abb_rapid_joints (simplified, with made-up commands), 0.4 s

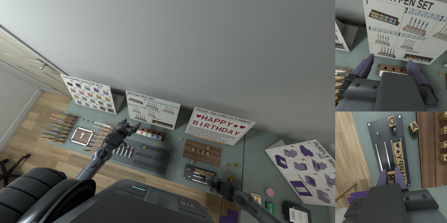R joints -20 66 -58 102 -13 -19 -5, 74 -326 72, 0 25 -97, 100 -1 0, 23. L joints -46 22 -1 123 1 -35 21, 312 300 229, 67 0 -74, 0 -100 0, 94. Torso joints 781. Base. Camera 210 14 1005, 30 8 -95, 26 -97 0
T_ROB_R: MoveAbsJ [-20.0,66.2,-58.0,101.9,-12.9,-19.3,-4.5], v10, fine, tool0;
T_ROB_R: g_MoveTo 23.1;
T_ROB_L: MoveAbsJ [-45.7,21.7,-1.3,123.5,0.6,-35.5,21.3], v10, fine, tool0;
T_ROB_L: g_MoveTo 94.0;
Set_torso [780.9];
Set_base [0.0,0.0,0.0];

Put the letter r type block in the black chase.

T_ROB_R: MoveAbsJ [-21.1,64.1,-59.2,97.7,-10.3,-17.1,-7.7], v80, fine, tool0;
T_ROB_R: g_MoveTo 14.3;
T_ROB_L: MoveAbsJ [-45.7,21.6,-1.4,123.4,0.7,-35.4,21.2], v10, fine, tool0;
